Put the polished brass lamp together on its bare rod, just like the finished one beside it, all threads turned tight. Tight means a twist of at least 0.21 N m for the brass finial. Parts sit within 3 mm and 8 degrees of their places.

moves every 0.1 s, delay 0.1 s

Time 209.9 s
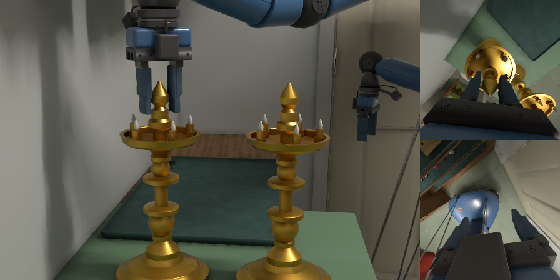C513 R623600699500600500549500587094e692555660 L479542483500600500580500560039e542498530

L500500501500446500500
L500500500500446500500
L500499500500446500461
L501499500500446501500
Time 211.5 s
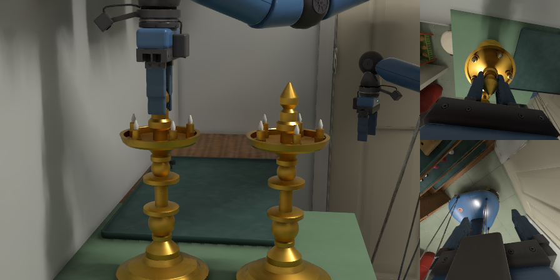C513 R623600699500600500549500587094e692555660 L479542483500600500536500593029e543498530

L500500501500555500500
L500500501500554500500
L500500501500554500500
L500500501499554500500
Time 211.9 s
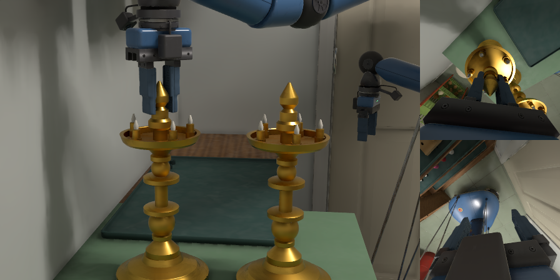C513 R623600699500600500549500587094e692555660 L479542483500600500593500537029e543498530

L500500501499554500500
L500499501500554500500
L500499501500554500500
L501499501500555500500
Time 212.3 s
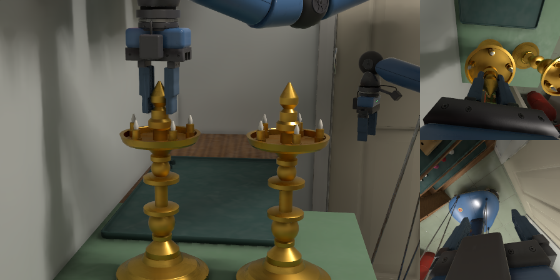C513 R623600699500600500549500587094e692555660 L479542483500600500594500467029e542498530

L501499501500555500500
L501499501500554500500
L501499501500552500500
L501499501500540500500
